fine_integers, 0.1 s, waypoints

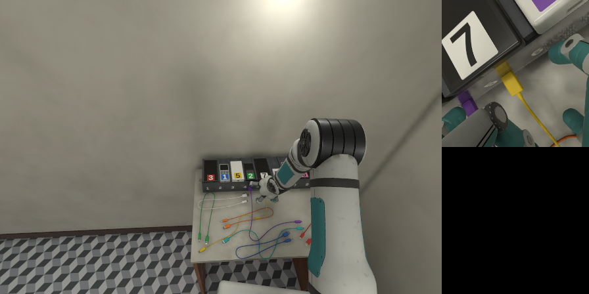R 645 46 62, 49 11 -87, -86 -11 -50, 83, tips 0 28 100, 58 -19 146, 35 49 146, -36 49 145, -57 -21 146. Base. Camera 26 197 922, 72 8 -69, 11 -99 0
64536,4618,6207,-20317,17610,-4271,8339,0,2765,9964,5758,-1875,14577,3536,4886,14575,-3590,4947,14542,-5737,-2111,14575,0,0,0

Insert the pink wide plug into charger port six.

62245,4248,11468,-20329,17623,-4253,10658,0,2755,9972,7504,-2449,14680,4701,6484,14676,-4654,6348,14731,-7521,-2435,14653,23,-6,4
